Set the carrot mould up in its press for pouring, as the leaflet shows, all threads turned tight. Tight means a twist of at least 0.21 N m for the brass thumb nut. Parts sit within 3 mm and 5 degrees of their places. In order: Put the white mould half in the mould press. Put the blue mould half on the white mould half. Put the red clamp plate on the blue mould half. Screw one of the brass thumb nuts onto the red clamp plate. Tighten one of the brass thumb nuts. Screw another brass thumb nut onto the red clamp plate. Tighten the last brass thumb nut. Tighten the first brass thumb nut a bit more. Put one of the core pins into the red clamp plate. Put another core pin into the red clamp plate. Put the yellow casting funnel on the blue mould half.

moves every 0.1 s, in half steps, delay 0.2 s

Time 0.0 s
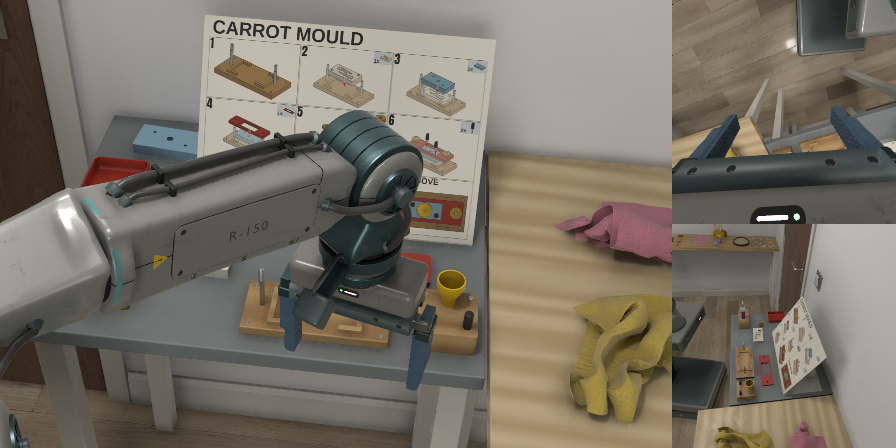C542 R505680393499600501407499537110e434615342

hold
B504500506
B514500521
R500500504 B527501540
B535502553
B536502553
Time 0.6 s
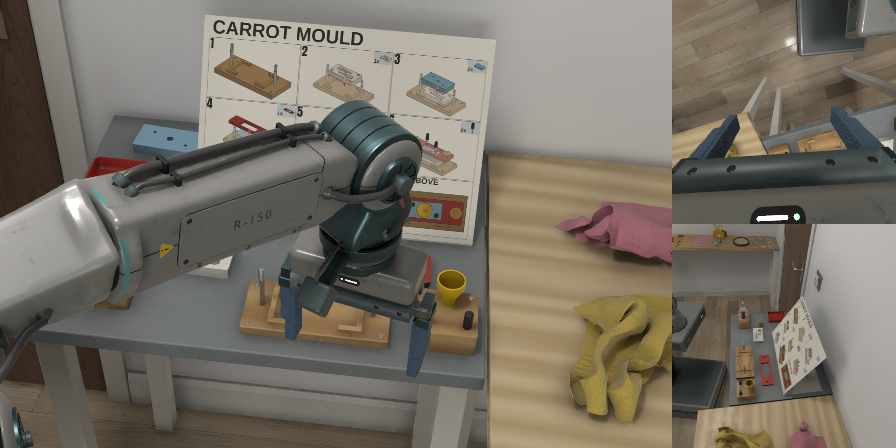C542 R505680403499600501405499532110e437615349

B528501540
B516500521
hold
hold
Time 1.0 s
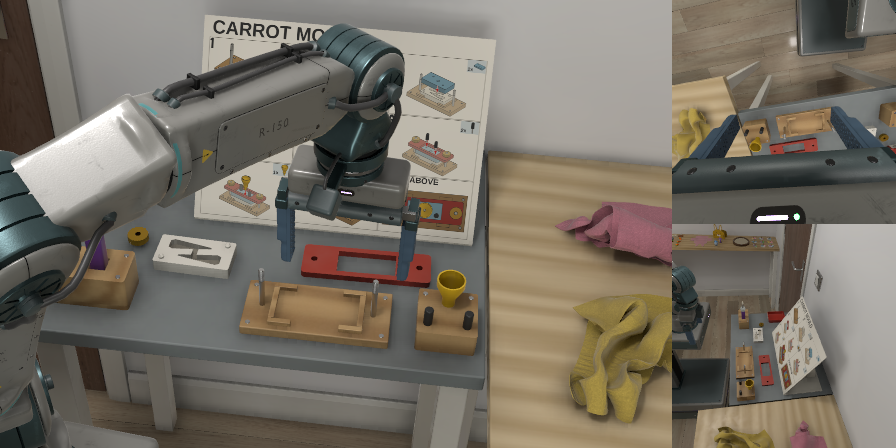C542 R503680427499600500402499520110e442615363

R500500498
hold
R500500500
hold
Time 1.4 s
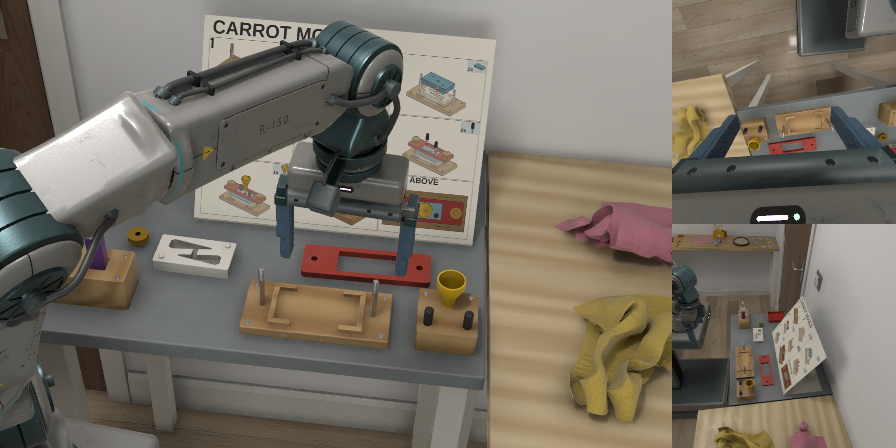C542 R503680426499600500402499520110e442615364

hold
R498502502500502500500
R487510515500510500500
R475522533500520500500
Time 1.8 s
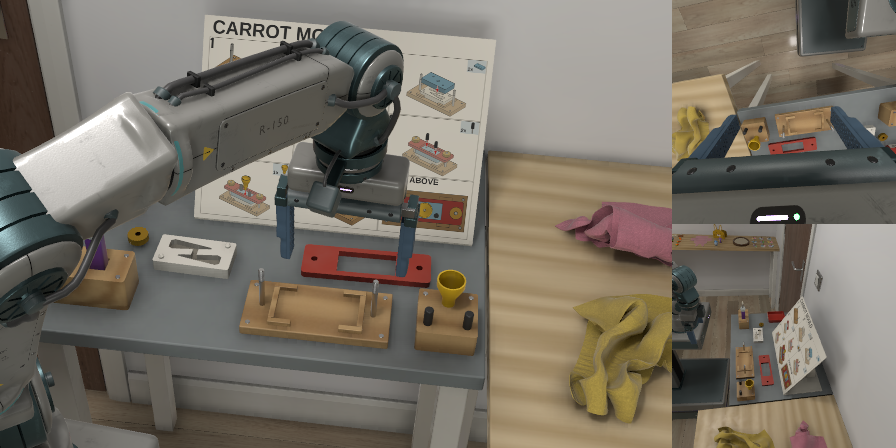C542 R503680426499600500402499520110e442615364

R461534554500530500500
R450544567500538500500
R443550574500544500500
R439554576500546500500
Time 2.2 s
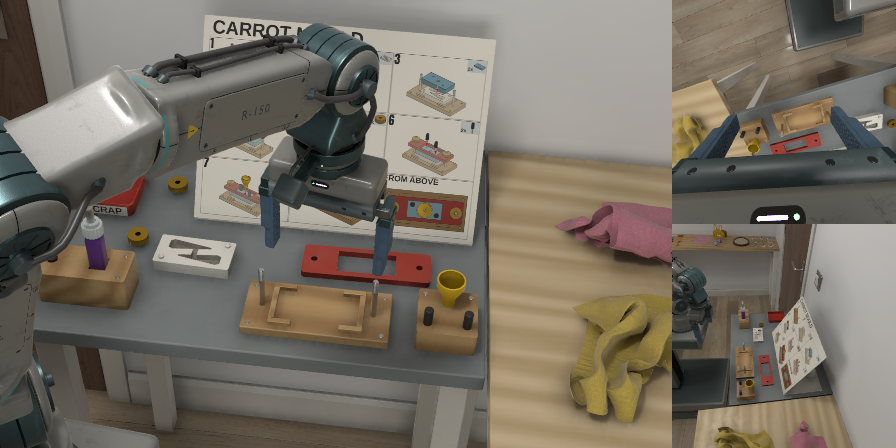C542 R497686435499600500407499537110e439612370

R441554578502546500500
R441552576502544500460e435484613
R452540561500536500500e405492634
R463530548500528498500e413504619
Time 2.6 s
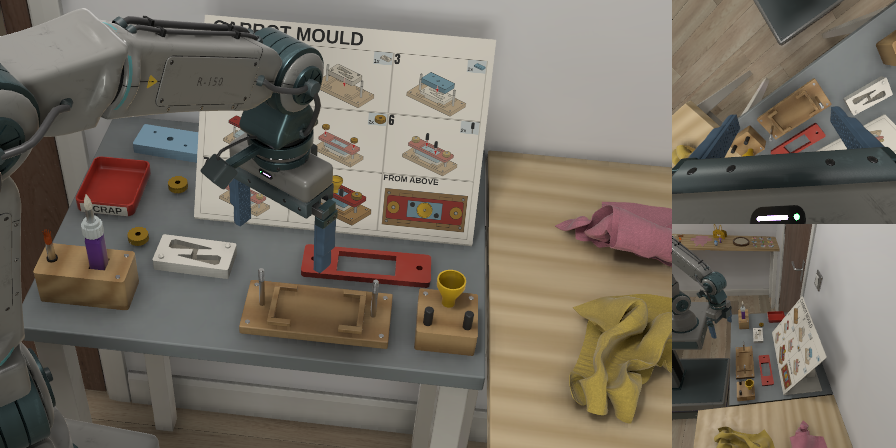C542 R483699453499600500428499569109e427606395

R472528541502524498500
R470532541502526500500
R457542556500534502500
R445552572500542500500
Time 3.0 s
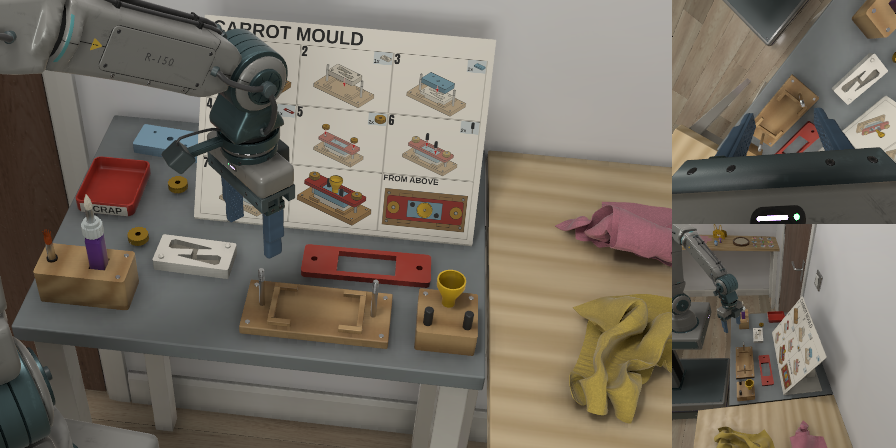C542 R476706463500600500444500583070e412608416

R441556578502546500500
R441556576502546500500e444542584
R441558576502546500500
R441558576502546500500
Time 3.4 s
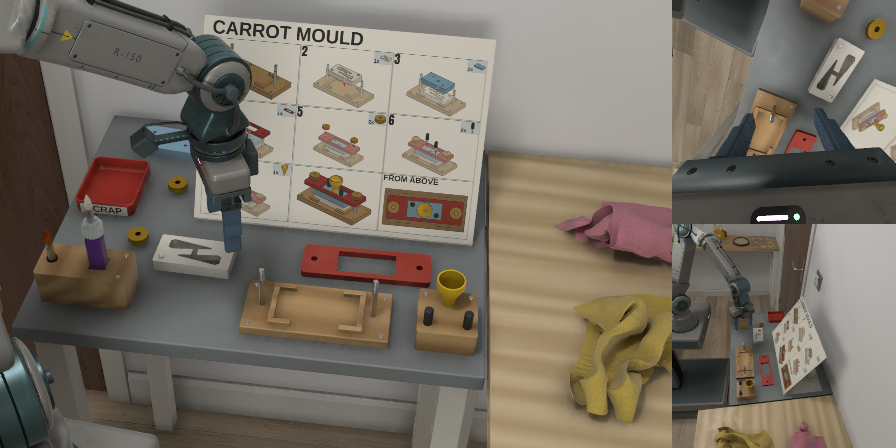C542 R465716477500600500470500595070e404613430

R447554570502544500500
R452548563502538500500
R463538548500528500500
R475526533500520500500
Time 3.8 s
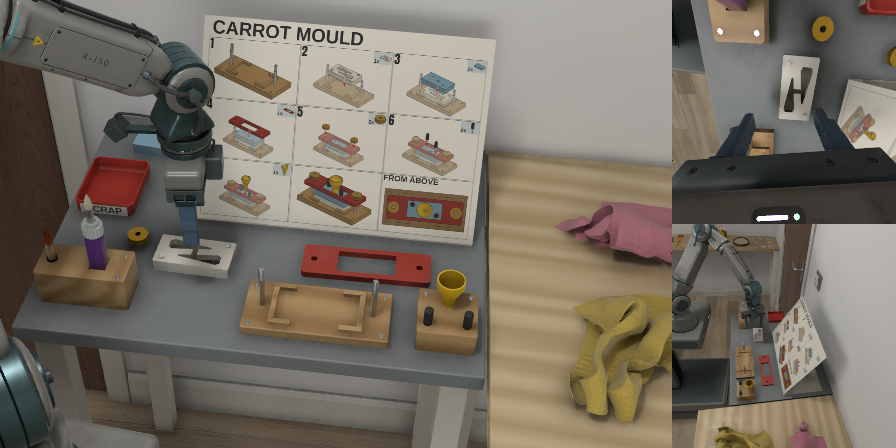C542 R454729492500600500503500600070e393624446

R487512515
R496502504502502502500
hold
hold
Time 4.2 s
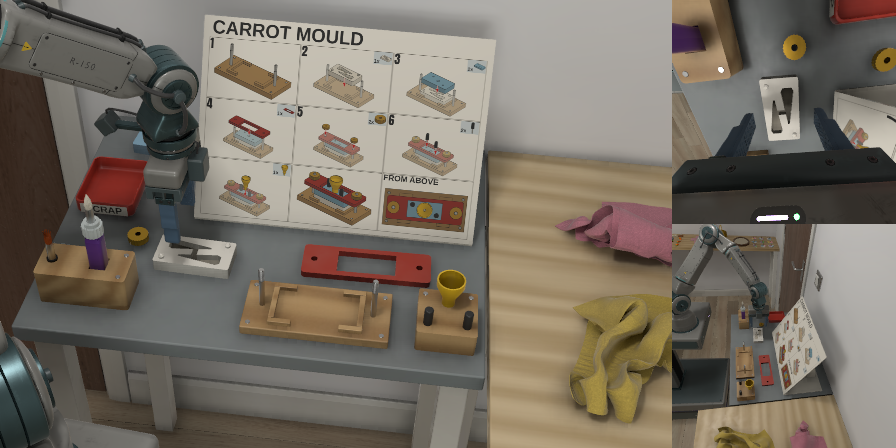C542 R449734498500600499516501599070e388630453

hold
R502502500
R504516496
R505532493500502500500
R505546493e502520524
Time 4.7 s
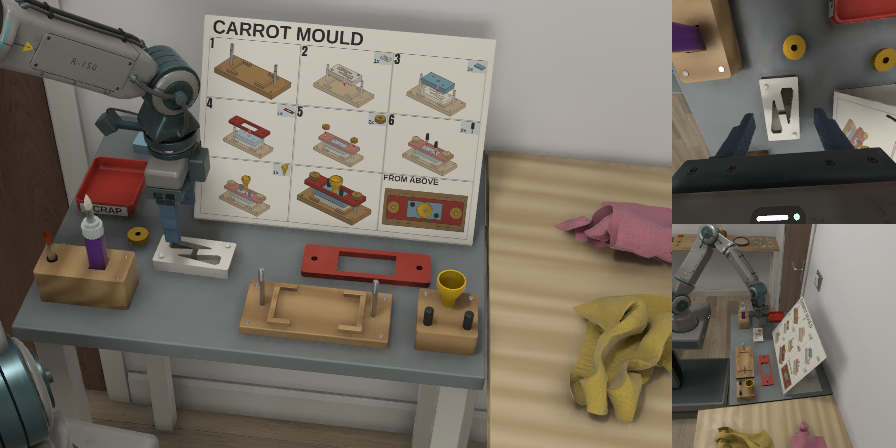C542 R449734498500600500516500599070e389629453

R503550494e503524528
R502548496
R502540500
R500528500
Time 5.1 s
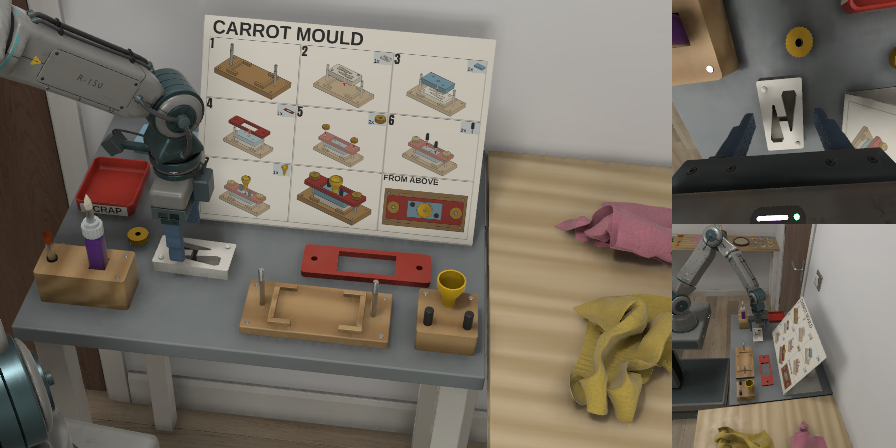C542 R450743497500600500517500599070e390633457

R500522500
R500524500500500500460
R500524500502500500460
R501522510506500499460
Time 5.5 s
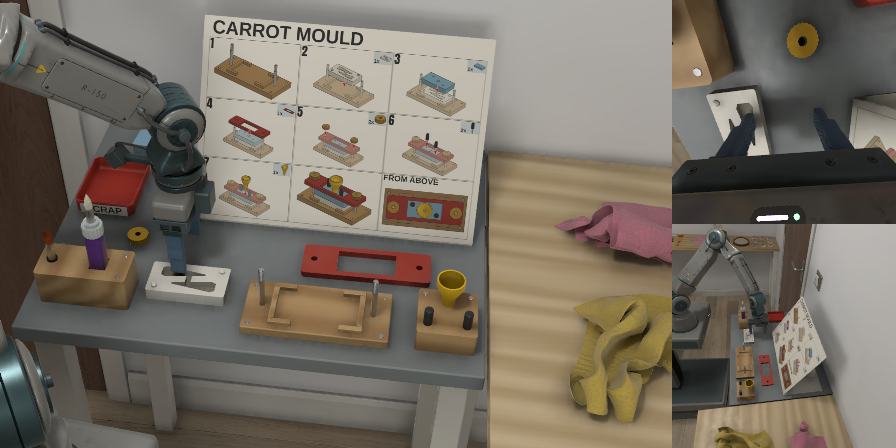C542 R451746496499600499517501599070e391635460

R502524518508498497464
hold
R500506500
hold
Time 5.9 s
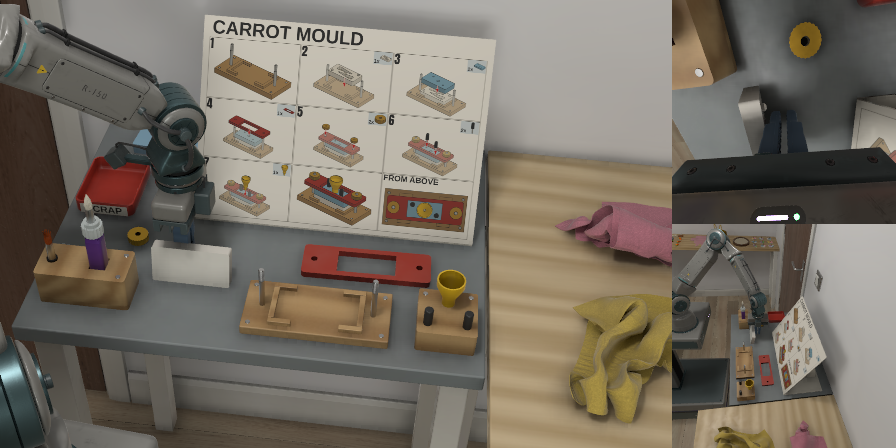C542 R450749496499600497517503599000e390637461

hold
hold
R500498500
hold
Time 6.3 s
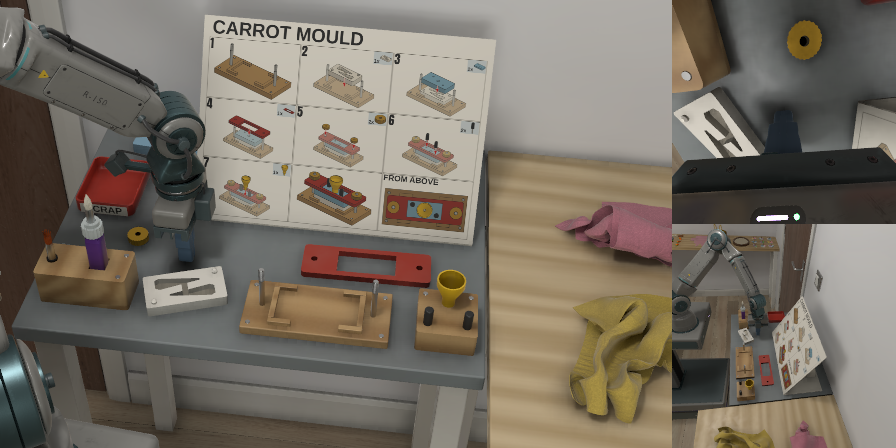C542 R450750496500600500517500599000e391636461

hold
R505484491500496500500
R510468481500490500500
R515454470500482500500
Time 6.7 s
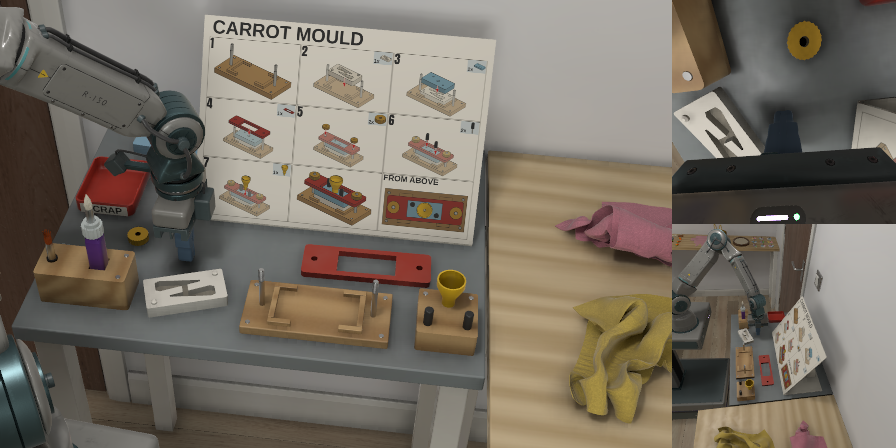C542 R450749496500600500517500599000e391636461

R518450462500476500540
R518456456500474500540
R511468453498472500540
R503482453498472500530
